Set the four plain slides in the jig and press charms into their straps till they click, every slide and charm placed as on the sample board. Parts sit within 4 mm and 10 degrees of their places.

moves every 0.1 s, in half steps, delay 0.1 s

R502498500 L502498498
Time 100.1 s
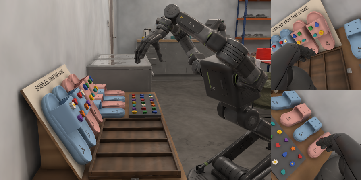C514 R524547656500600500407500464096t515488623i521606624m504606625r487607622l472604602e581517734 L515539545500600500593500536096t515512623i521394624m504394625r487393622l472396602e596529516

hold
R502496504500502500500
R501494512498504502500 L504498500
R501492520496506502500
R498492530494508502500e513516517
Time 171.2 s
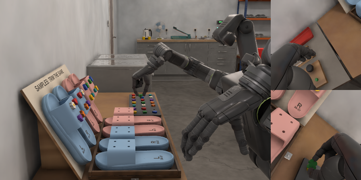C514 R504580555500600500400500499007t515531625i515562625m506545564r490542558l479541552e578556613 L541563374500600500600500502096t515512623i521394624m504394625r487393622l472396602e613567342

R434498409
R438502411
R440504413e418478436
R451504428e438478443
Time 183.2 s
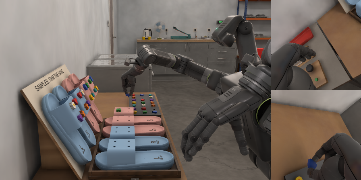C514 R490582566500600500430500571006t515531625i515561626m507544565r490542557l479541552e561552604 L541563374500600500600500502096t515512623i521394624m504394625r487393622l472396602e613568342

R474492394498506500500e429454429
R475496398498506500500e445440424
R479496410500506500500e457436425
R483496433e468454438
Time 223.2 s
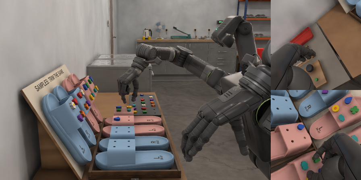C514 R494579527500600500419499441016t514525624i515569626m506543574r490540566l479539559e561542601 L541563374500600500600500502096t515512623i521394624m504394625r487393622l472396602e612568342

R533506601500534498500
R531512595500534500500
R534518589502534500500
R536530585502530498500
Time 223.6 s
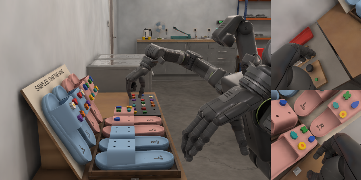C514 R500581548499600499407499464016t514525624i515569626m506543574r490540566l479539559e576548611 L541563374500600500600500502096t515512623i521394624m504394625r487393622l472396602e613568342

R538544583502526498500
R541560571500526500500
R540568557500528500500
R529568540502522500500
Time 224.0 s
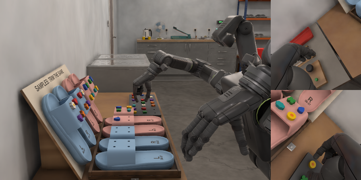C514 R508592564500600499401500483016t514525624i515569626m506543574r490540566l479539559e590560616 L541563374500600500600500502096t515512623i521394624m504394625r487393622l472396602e613568342

R516560523502512498500
R507550511
R504538502500502500500
R502520500
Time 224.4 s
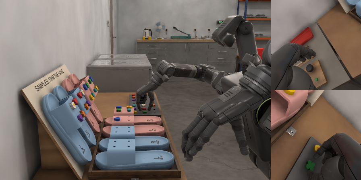C514 R511604568501600500400501492016t514525624i515569626m506543574r490540566l479539559e598567617 L541563374500600500600500502096t515512623i521394624m504394625r487393622l472396602e612568342

hold
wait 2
Rt501505500i501494500
Rt501511500
Ri500493500
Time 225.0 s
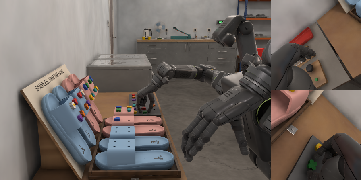C514 R511605568500600500400500492015t515526624i515568626m506543574r490540566l479539559e599567617 L541563374500600500600500502096t515512623i521394624m504394625r487393622l472396602e612568342

Rt500504500i500492499
Rt500501499i500496499
Rt500505498i501493498m500500499
Rt501509497i502491497m500500497r500500497l501500497
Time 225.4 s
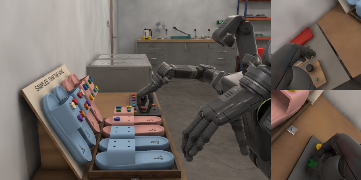C514 R511605568499600500400499492008t515531625i515564626m506544574r490540566l479539559e599567617 L541563374500600500600500502096t515512623i521394624m504394625r487393622l472396602e613568342

hold
Ri501492498m500500497r500500497
Rm500500497r500500497l501500497
Rm500500497
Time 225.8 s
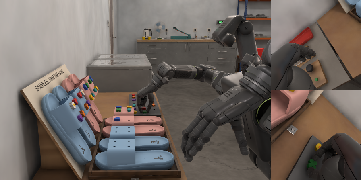C514 R511605568500600500400500492006t515532624i516563626m506544571r490540563l479539557e599567617 L541563374500600500600500502096t515512623i521394624m504394625r487393622l472396602e612568342

Rm500500497r500500497
Rm500500497l500501498
R502496500
R502484500m500500497r500501498
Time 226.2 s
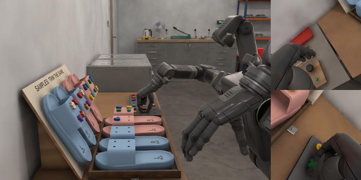C514 R511605568500600500400500492006t515532624i515563626m506544568r490540560l479539554e599567617 L541563374500600500600500502096t515512623i521394624m504394625r487393622l472396602e613568342

R498466496
R495448490m500501498l500501499
R488436471
R476428446r499501499e437444487
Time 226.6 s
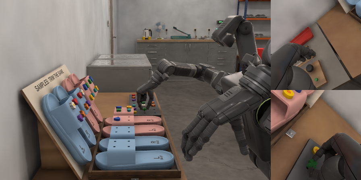C514 R511599567500600500400500492006t515532624i515563626m506544565r490540558l479540553e597566617 L541563374500600500600500502096t515512623i521394624m504394625r487393622l472396602e612568342

R465428427500502500500e421424478
R464430417500504500500
R462440415
R459450409500502500500
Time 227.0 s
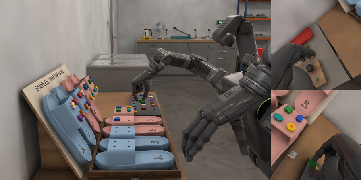C514 R505585554500600500400500494007t515532624i515563626m506545564r490541558l479541552e581552613 L541563374500600500600500502096t515512623i521394624m504394625r487393622l472396602e613568342

R459468405
R457484401500502500500e419440434
R455498400e421448428
R455506400498504502500e423460422
